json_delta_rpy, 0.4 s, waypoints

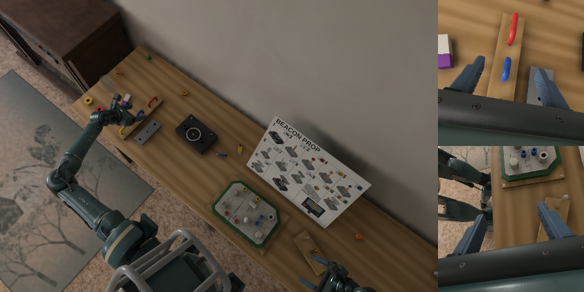R 361 -289 164, -5 70 -71, 100 8 1, 76. L 441 668 76, 71 -1 -71, 0 -100 1, 76. Base. Camera 150 -78 1324, 30 26 -92, 64 -77 -1

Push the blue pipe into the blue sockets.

{"right": {"position": {"x": 0.1, "y": 0.0, "z": 0.0}, "rotation": {"roll": 0.1, "pitch": 0.0, "yaw": 0.0}}, "left": {"position": {"x": 14.0, "y": 4.8, "z": -27.4}, "rotation": {"roll": -0.3, "pitch": -0.2, "yaw": 0.5}, "grip": 0.25}}
